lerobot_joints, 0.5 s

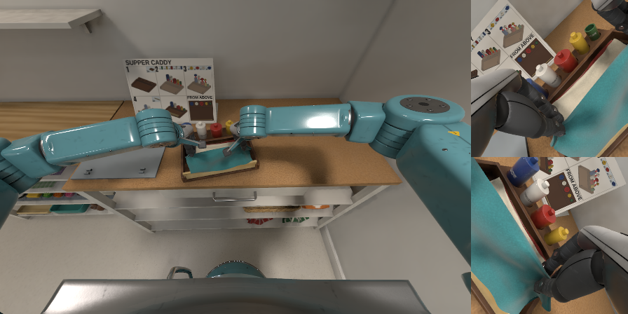R joints 90 18 -99 97 43 -72 62, 536 -25 924, 9 -20 -98, 91 41 -1, 0, tips 16 37 125, 23 50 125, 3 45 125. L joints 77 43 -80 120 38 -86 79, 493 152 943, 0 0 -100, -100 -6 0, 0, tips 16 -38 126, 22 -50 126, 3 -45 125. Torso joints 309. Base. Head 0 52. Camera 143 0 1357, 62 0 -79, 0 -100 0
{"right_j1.pos": 90.4, "right_j2.pos": 18.1, "right_j3.pos": -98.7, "right_j4.pos": 97.5, "right_j5.pos": 43.4, "right_j6.pos": -71.6, "right_j7.pos": 61.7, "right_grip.pos": 0, "right_thumb_x.pos": 15.9, "right_thumb_y.pos": 37.2, "right_thumb_z.pos": 124.9, "right_index_x.pos": 23.1, "right_index_y.pos": 49.6, "right_index_z.pos": 125.5, "right_middle_x.pos": 2.8, "right_middle_y.pos": 45.0, "right_middle_z.pos": 124.8, "left_j1.pos": 76.7, "left_j2.pos": 42.9, "left_j3.pos": -80.5, "left_j4.pos": 120.2, "left_j5.pos": 38.3, "left_j6.pos": -85.9, "left_j7.pos": 79.1, "left_grip.pos": 0, "left_thumb_x.pos": 15.5, "left_thumb_y.pos": -37.6, "left_thumb_z.pos": 126.4, "left_index_x.pos": 22.0, "left_index_y.pos": -49.8, "left_index_z.pos": 125.5, "left_middle_x.pos": 2.8, "left_middle_y.pos": -44.8, "left_middle_z.pos": 124.5, "t1.pos": 309.0, "forward.pos": 0.0, "left.pos": 0.0, "turn_left.pos": 0.0, "pan.pos": 0.1, "tilt.pos": 52.0}

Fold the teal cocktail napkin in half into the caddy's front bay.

{"right_j1.pos": 90.4, "right_j2.pos": 15.1, "right_j3.pos": -99.5, "right_j4.pos": 90.0, "right_j5.pos": 47.1, "right_j6.pos": -68.8, "right_j7.pos": 57.7, "right_grip.pos": 0, "right_thumb_x.pos": 17.8, "right_thumb_y.pos": 63.7, "right_thumb_z.pos": 114.1, "right_index_x.pos": 18.6, "right_index_y.pos": 32.3, "right_index_z.pos": 117.1, "right_middle_x.pos": 4.5, "right_middle_y.pos": 38.1, "right_middle_z.pos": 120.7, "left_j1.pos": 75.8, "left_j2.pos": 42.1, "left_j3.pos": -80.8, "left_j4.pos": 115.3, "left_j5.pos": 37.4, "left_j6.pos": -82.2, "left_j7.pos": 76.8, "left_grip.pos": 0, "left_thumb_x.pos": 18.0, "left_thumb_y.pos": -70.1, "left_thumb_z.pos": 112.6, "left_index_x.pos": 18.7, "left_index_y.pos": -30.5, "left_index_z.pos": 116.4, "left_middle_x.pos": 4.7, "left_middle_y.pos": -38.0, "left_middle_z.pos": 120.3, "t1.pos": 308.8, "forward.pos": 0.2, "left.pos": -0.2, "turn_left.pos": 0.0, "pan.pos": 0.0, "tilt.pos": 52.0}
